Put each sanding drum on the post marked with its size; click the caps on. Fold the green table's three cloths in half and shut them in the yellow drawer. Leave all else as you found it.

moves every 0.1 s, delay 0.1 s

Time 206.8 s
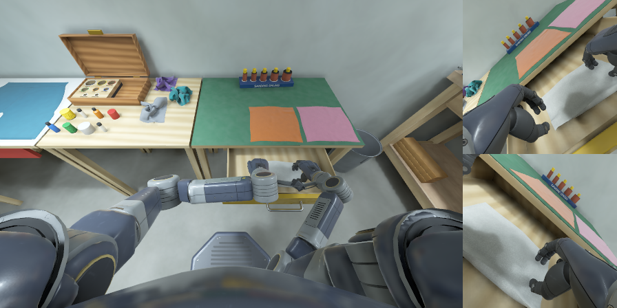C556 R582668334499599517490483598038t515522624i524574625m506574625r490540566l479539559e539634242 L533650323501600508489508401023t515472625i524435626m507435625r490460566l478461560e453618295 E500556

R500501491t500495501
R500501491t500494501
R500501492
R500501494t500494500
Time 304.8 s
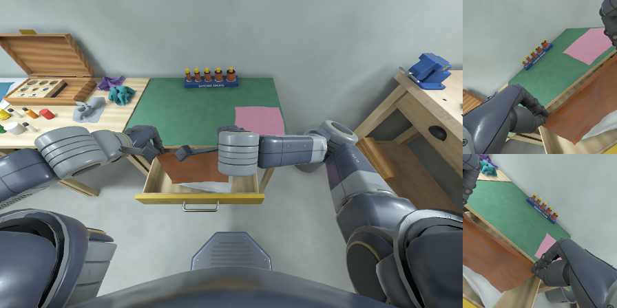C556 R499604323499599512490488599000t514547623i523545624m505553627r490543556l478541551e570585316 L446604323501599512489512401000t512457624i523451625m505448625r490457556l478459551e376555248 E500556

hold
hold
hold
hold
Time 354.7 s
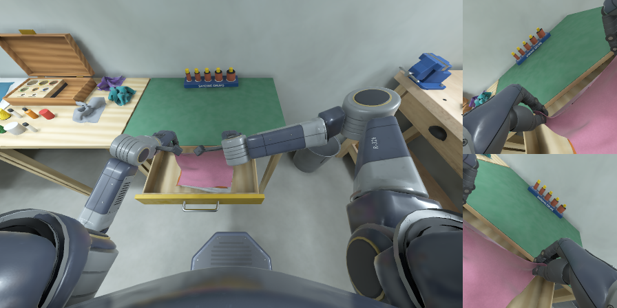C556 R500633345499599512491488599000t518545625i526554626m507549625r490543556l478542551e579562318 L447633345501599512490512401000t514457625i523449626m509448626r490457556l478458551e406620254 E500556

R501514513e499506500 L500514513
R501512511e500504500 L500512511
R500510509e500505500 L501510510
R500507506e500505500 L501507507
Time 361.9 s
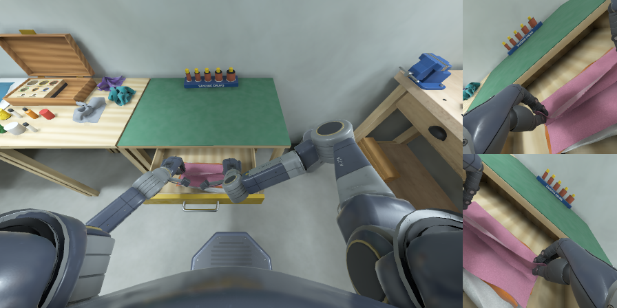C556 R500663334498598518491482598000t518545625i526554626m507549625r490543556l478542551e572583316 L447662337501598517490518402000t514457625i523449626m509448626r490457556l478458551e395610239 E500556

Rt500525489i495486494 Lt504475489i497514494
Rt499514494i496494497m499498497r500499502l500499501 Lt503486494i499505498m498505496r500501502l500501501
Rt498491499i498509499m499513500r500499504l501499503 Lt501507499i501489501m498490499r500501503l500501503
Rt498479500i498517500m499518500r500497507l501498507 Lt500522500i498474502m499482499r500502508l501502507
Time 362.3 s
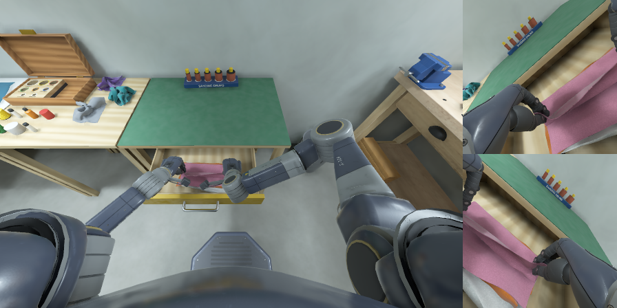C556 R500662334498598518491482598000t517546625i526555626m507550625r490543556l478542551e572583316 L447662337501598517490518402000t515457625i527452625m509447626r490458556l478459551e395610239 E500556

Rt498472500i499519499m500522501r500498508l500499504 Lt501526500i499480500m499479500r500501505l501501504
Rt498478499i499513499m500517500r500499505 Lt500519500i499484499
Rt499490499m500508500r500500502l500500502 L501499498t500507499i499494498m499494500r500500502l500500502
Ri500501500r500500501 Lt500501500i499497499
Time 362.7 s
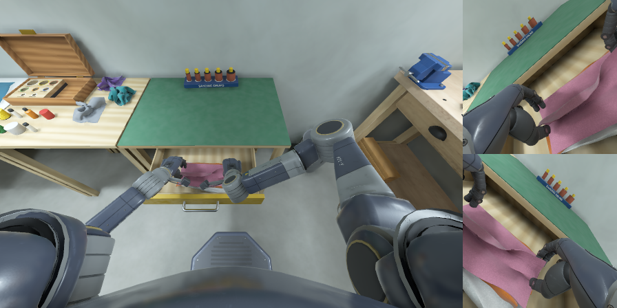C556 R500662334498598518491482598037t515522624i524574625m506572625r490540565l478540556e572583316 L447662337501598517490518402037t515480625i524428626m507426625r490459563l479460557e395610239 E500556

Rr500500501
Rl500500501 Lr500500502l500500501
Ri500499500
R501499498 L500500499
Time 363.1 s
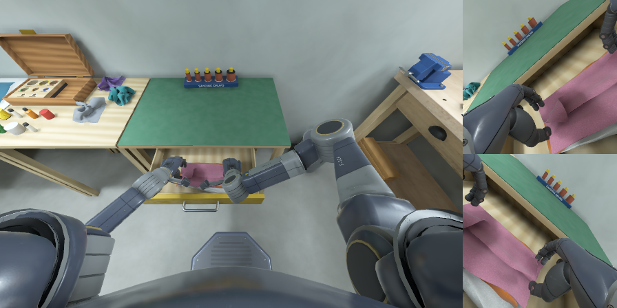C556 R500662334498598518491482598042t515519624i524575625m506575625r490540566l478540558e572583316 L447662336501598517490518402041t515481624i524425625m506425625r490460565l478460559e395610239 E500556

R501499497 L500500498
R500500497l501499501 L500499497
R500500496 L501499496
R501499495 L501499495e497496499
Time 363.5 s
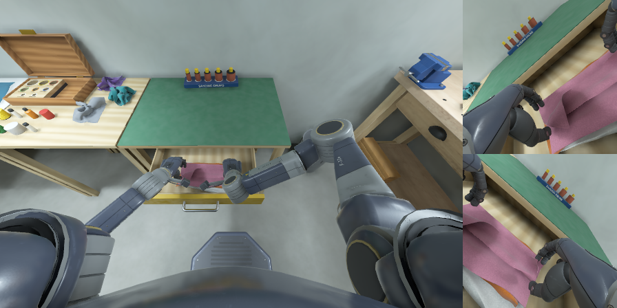C556 R500662333498598518491482598041t515519624i524574625m506575625r490540566l478539559e572583316 L447662336501598518490518402041t515481625i524425625m506425625r490460566l478460559e395610238 E500556

R501499494 L501499494e495494500
R501499494 L501498494e494493500
R500498494 L501498494e494493501
R500497494 L501497494e493493501
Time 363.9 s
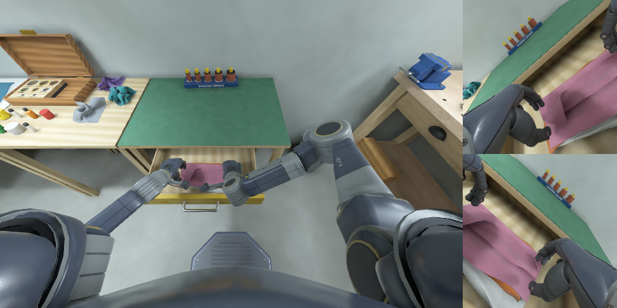C556 R500662331498598517491482598041t515519624i524574625m506575625r490540566l479539560e571584316 L447662334501598518490518402041t515481625i524425625m506425625r490460566l478460559e394608238 E500556

R501496494 L501496494e493493501
R501493494 L500494493e492490501
R501492493 L501492493e492490501
R500491492 L501490493e494492499
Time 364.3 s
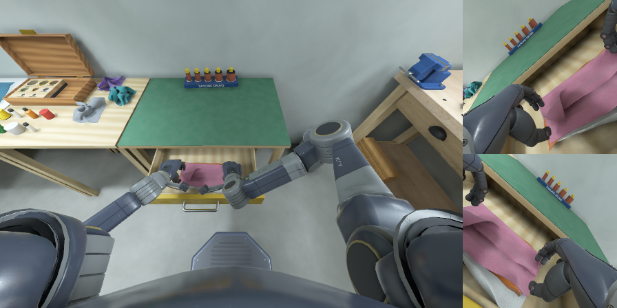C556 R500660328498598518491482598041t515519624i524574625m506575625r490540566l479539560e571584316 L447661331501598518490518402041t515481625i524425625m506425625r490460566l478460559e391604238 E500556

R501490493 L501490493e495494497
R501489494 L500489494e496494497
R501489495 L501489494e496494498
R500488495 L501488495
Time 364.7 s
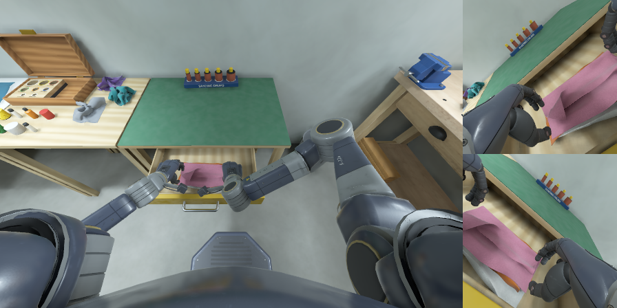C556 R500656326498598518491482598041t515519624i524574625m506575625r490540566l479539560e571583317 L447656329502598518490518402041t515481625i524425625m506425625r490460566l478460559e389601237 E500556

R501487495 L501486495
R501485495 L500484496
R500483496e500491503 L500483496
R500484496e499490503 L501484496
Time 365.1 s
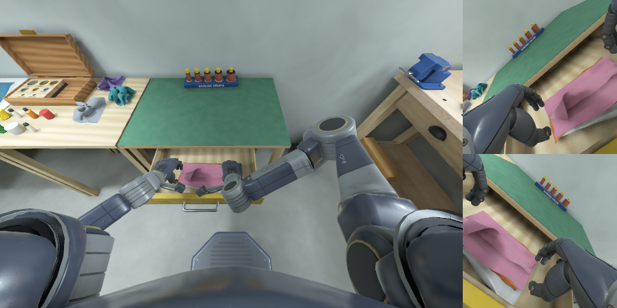C556 R500651324498598518491482598041t515519624i524574625m506575625r490540566l479539560e572581317 L447650327501598518490518402041t515481625i524425625m506425625r490460566l478460559e387598237 E500556

R500485497 L501486496
R501489497 L501489497
R502493498 L501492498
R501496499
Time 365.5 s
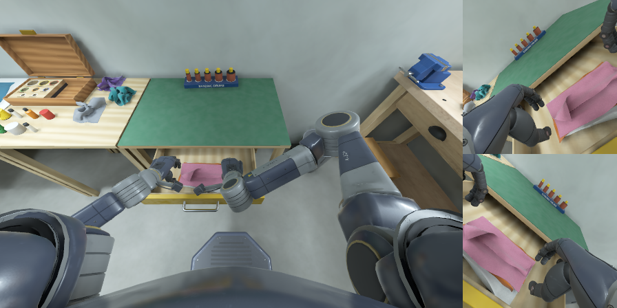C556 R500645323498598518491482598041t515519624i524574625m506575625r490540566l479539560e572578318 L447645326501598517490518402041t515481625i524425625m506425625r490460566l478460559e385595237 E500556

hold
hold
L501500501t500495500i500503500m500504500
L501501503i500504500m500505500
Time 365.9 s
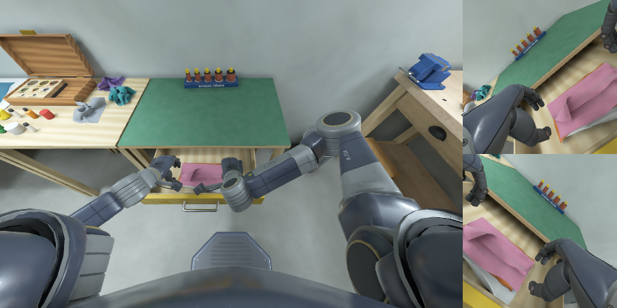C556 R500644323498598518491482598041t515519624i524574625m506575625r490540566l479539560e572577318 L447644326501598517490517402040t515481625i524425625m506425625r490460566l478460559e385595237 E500556

L501503506499500500500t500495500
L502504509t500495500i500504500m500505500
L502505511t500496500i500504500m500505500
L502507512499500500500t500496500m500505500
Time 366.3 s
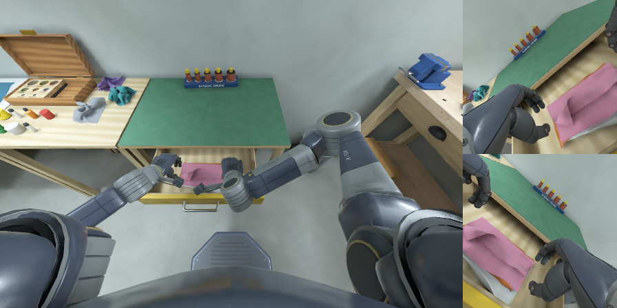C556 R500644323498598518491482598041t515519624i524574625m506575625r490540566l479539560e572577318 L447646329502599516490516402028t515474625i524430625m506432625r490460566l478460559e385596240 E500556

L502507513t500495500i500503500m500505500
L502508513499500500500i500503500m500505500
L502508513t500496500i500503500m500505500
L502509512t500495500i500503500m500505500
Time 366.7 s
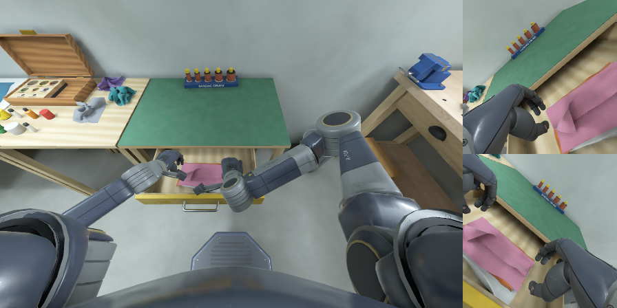C556 R500644323498598518491482598041t515519624i524574625m506575625r490540566l479539560e572578318 L448649335502599514490515402018t515469625i524435625m506438625r490460566l478460559e386598247 E500556

L502509511500500500500t500495500i500504500m500505500
L503510510t500495500m500505500
L503511510t500495500i500504500m500505500
L502512510t500495500i500504500m500505500e504505511
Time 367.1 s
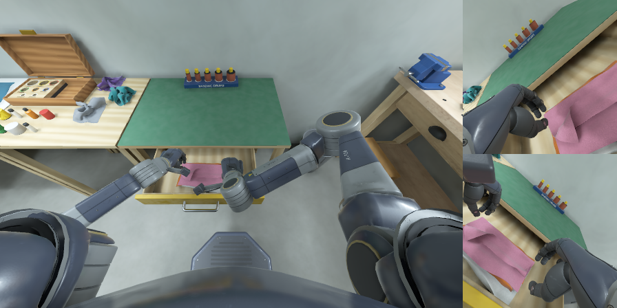C556 R500644323498598518491482598041t515519624i524574625m506575625r490540566l479539560e572578318 L449654340502599514490514402007t515463625i524439625m506444625r490460566l478460559e388601251 E500556

L502512508t500495500i500504500m500505500
L502511505t500496500i500504500m500503500
L502511502i500504501
L502510500i500504500
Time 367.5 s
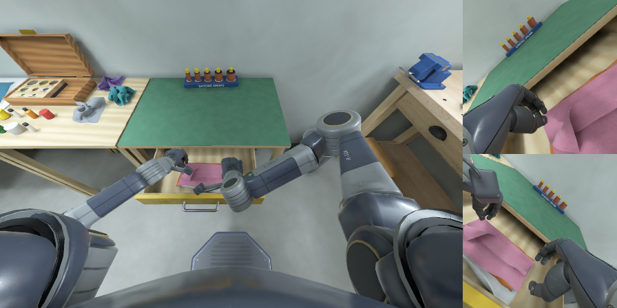C556 R500644323498598518491482598041t515519624i524574625m506575625r490540566l479539560e572577318 L449659344502599514490514402000t516459625i524443625m506449626r490460566l478460559e390603254 E500556

L501509499i500505500
L501509499t500495498i500502499m500503499
L501507499t500488496i499504498m499506497r500500498l501500499
L502504499i499504498r500500497l501500497
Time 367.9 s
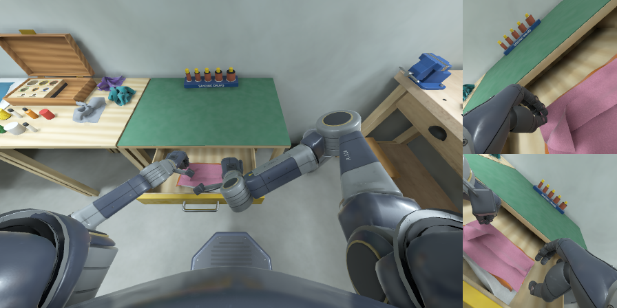C556 R500643323498598518491482598041t515519624i524574625m506575625r490540566l479539560e572577318 L449664344502599514490514402000t516457625i524447625m507449626r490460566l478460559e391606254 E500556

L503502497t500495499i500501500m500502499
L503501495m500502499r500500497l500500498
L505500493r500500497l500500498
L507499490t500497498i499501499r499499498
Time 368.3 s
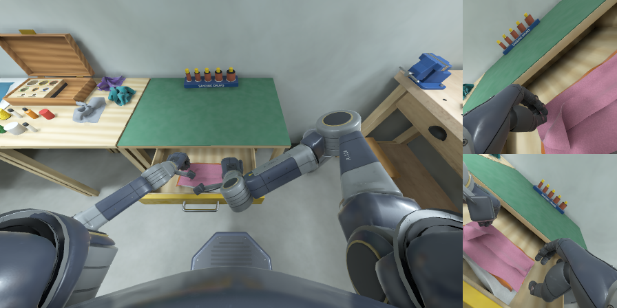C556 R500644323498598518491482598041t515519624i524574625m506575625r490540566l479539560e572577318 L450665343502599514490514402000t516456625i524447626m506449626r491460562l479460556e392607253 E500556

L508499488l500499500
L508499488t500496498r500499501l500500501
L508500488i500502500r500500501
L508500489t501488496i499505498m500507497r500500499
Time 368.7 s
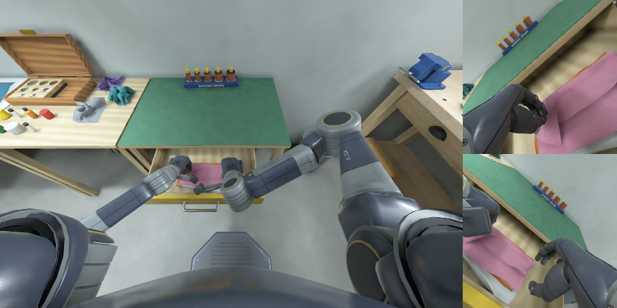C556 R500644323498598518491482598041t515519624i524574625m506575625r490540566l479539560e572577318 L454665338502599515490515402000t516457624i523447625m506449626r490459561l478460556e394609250 E500556

L508500490t502480492i498509497m499511495l500499498
L509500490t502477490i497510495m499512493r500500497l501499498
L509499490i498510496m499511494l501499498
L510499490r500499497l500499498
